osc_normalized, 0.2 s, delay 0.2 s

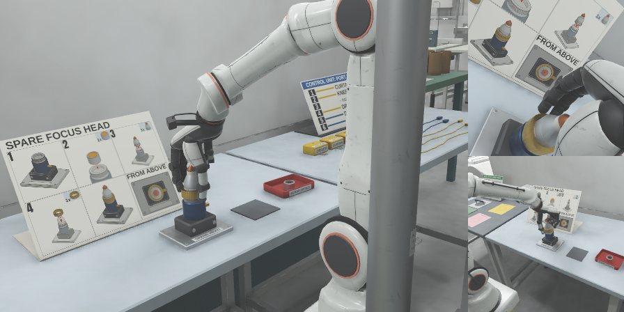R 569 -65 122, -1 -1 -100, 98 -22 -1, 70, tips 21 21 176, 33 112 178, 9 113 178, -14 57 94, -30 56 85. Base. Camera -292 634 543, 68 -67 -30, -71 -70 -5

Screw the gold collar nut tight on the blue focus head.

[-0.004, -0.005, -0.003, -0.003, -0.003, 0.214, -0.03, 0.000, 0.000, 0.000, 0.000, 0.000, 0.000, 0.000, 0.000, 0.000, 0.000, 0.000, 0.000, 0.000, 0.000, 0.000, 0.000, 0.000, 0.000]
